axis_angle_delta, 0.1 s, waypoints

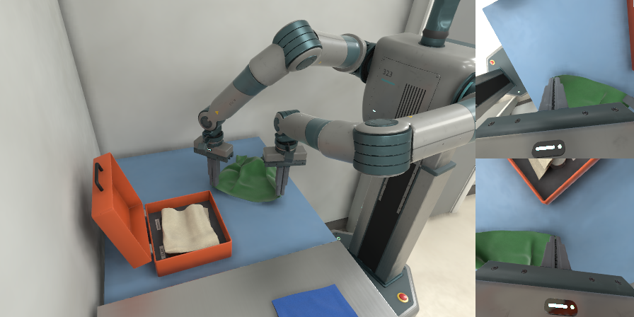R 622 -286 33, 0 0 -100, 53 -85 0, 3. L 466 -105 59, 0 0 -100, 91 -41 0, 2. Base. Camera 1011 513 749, -43 -70 -57, -86 51 2

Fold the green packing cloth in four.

right position: -0.1 -1.2 3.9; rotation: -0.59 0.52 -0.62 0.4; gripper: 0.0
left position: 1.2 0.0 2.6; rotation: 0.00 0.01 -1.00 9.6; gripper: 0.0
base: 0.0 0.0 0.0
